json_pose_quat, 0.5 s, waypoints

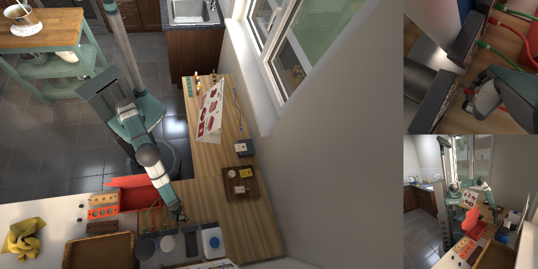R 630 -203 797, 72 23 -66, -50 -48 -72, 2, tips 18 34 106, 19 57 108, 6 45 63. Base. Camera 661 -209 2037, -23 38 -89, 78 62 6
{"arm": {"position": [0.630, -0.203, 0.797], "rotation": [0.293, -0.810, 0.415, -0.293], "gripper": 0.002, "thumb": [0.018, 0.034, 0.106], "index": [0.019, 0.057, 0.108], "middle": [0.006, 0.045, 0.063]}, "base": [0.000, 0.000, 0.000]}

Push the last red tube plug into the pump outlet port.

{"arm": {"position": [0.638, -0.209, 0.797], "rotation": [0.294, -0.807, 0.418, -0.294], "gripper": 0.000, "thumb": [0.018, 0.039, 0.104], "index": [0.020, 0.053, 0.105]}, "base": [0.000, 0.000, -0.001]}
